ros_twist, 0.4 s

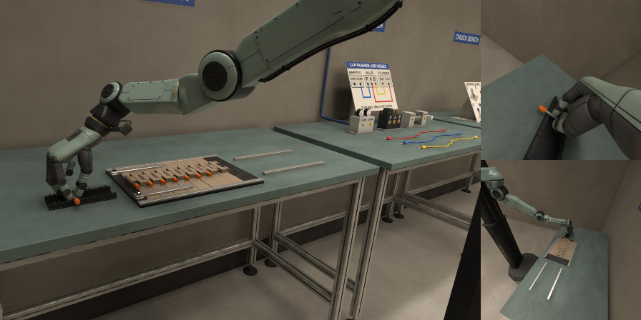R 759 213 27, 1 3 -100, 28 96 3, 3, tips 19 43 149, 31 65 151, 9 65 151, -13 48 80. Camera -80 638 403, 57 -76 -30, -79 -62 7

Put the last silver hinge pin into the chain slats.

twist: {linear: {x: 0.000, y: 0.000, z: 0.007}, angular: {x: 0.00, y: 0.00, z: 0.00}}
gripper: {position: 0.000}
thumb: {thumb_x: 0.002, thumb_y: 0.019, thumb_z: -0.007}
index: {index_x: -0.002, index_y: -0.008, index_z: -0.004}
middle: {middle_x: 0.000, middle_y: -0.008, middle_z: -0.004}
ring: {ring_x: 0.000, ring_y: -0.001, ring_z: -0.012}
